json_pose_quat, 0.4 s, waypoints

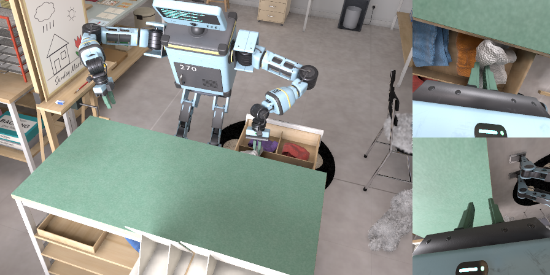R 481 -333 941, 1 27 -96, -100 3 0, 32. L 417 407 777, 24 9 -97, -2 -99 -10, 9. Base. Camera 1891 516 2019, -76 -19 -63, -27 96 4
{"right": {"position": [0.481, -0.333, 0.941], "rotation": [0.097, -0.692, 0.709, 0.095], "gripper": 0.032}, "left": {"position": [0.417, 0.407, 0.777], "rotation": [0.048, -0.992, 0.016, -0.118], "gripper": 0.009}, "base": [0.000, 0.000, 0.000]}

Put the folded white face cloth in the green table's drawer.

{"left": {"position": [0.420, 0.445, 0.749], "rotation": [0.077, -0.990, 0.011, -0.120], "gripper": 0.005}}
